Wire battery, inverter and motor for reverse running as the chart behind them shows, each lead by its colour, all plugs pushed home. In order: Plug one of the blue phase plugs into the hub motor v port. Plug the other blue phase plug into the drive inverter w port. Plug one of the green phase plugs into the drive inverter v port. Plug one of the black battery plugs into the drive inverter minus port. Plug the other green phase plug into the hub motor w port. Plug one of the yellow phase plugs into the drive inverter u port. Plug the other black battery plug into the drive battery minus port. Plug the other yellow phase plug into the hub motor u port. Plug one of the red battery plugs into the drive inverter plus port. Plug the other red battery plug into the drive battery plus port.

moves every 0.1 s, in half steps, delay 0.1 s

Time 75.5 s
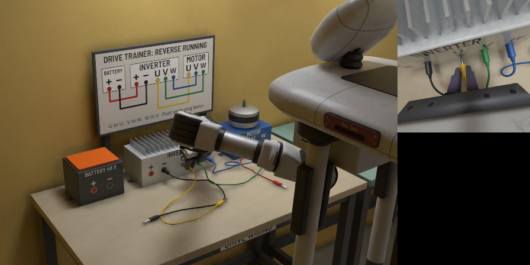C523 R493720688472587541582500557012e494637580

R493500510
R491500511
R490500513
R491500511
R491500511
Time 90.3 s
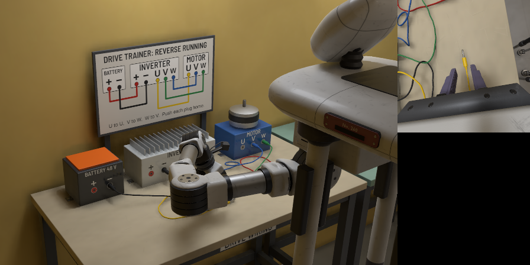C523 R521717639539586532563500422032e495660530

R522562516
R520558515
R517546512
R512532507
R507520505
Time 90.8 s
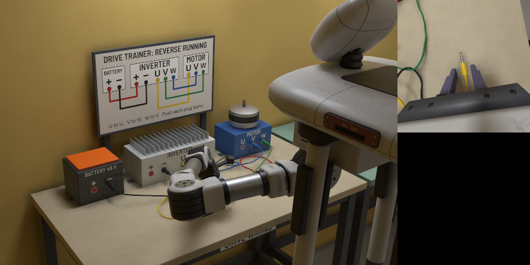C523 R526730642539586532563500422032e494666534

hold
hold
R500500500500500500468
hold
hold
hold
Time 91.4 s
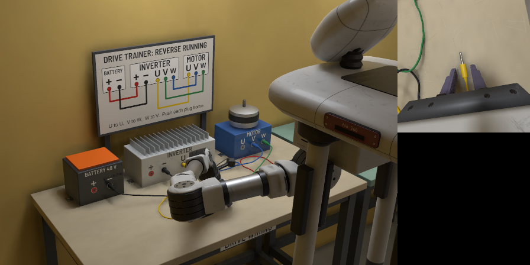C523 R526732643539587532563500422028e494667535

hold
hold
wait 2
R500484500
R501466503500498500500
R507442514500490500500
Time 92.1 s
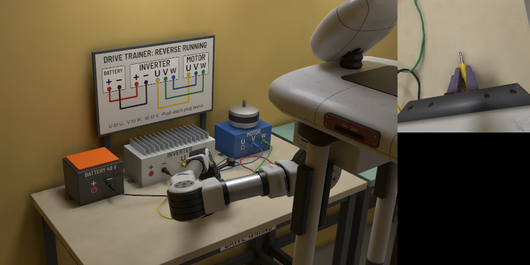C523 R526731643539586532563500422012e494667535

R514424532500482500500
R526424557500468500500
R534436578498456499500
R542452596500448500500e486448590
R546468607500444500500
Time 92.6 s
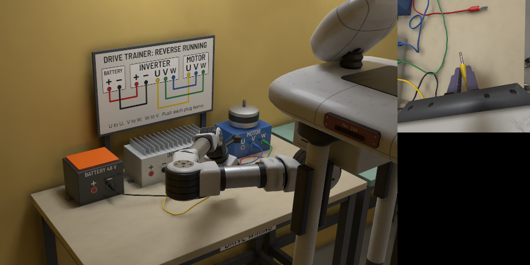C523 R532712657529587540582500443012e491651549

R550484608501442498500
R549496610500442500500
R549502610502442501500
R549502610502442501500
R547502609500442500500
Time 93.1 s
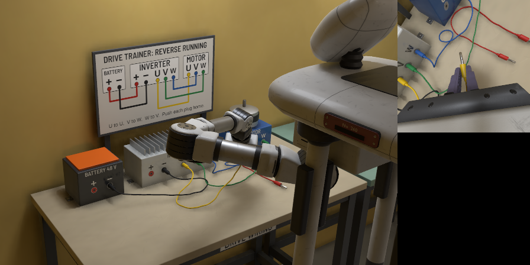C523 R544709684507587549599500487012e492644579

R546502607499442502500
R544506601501442503500
R538510594501444503500
R523524584500452500500
R511538570500462500500
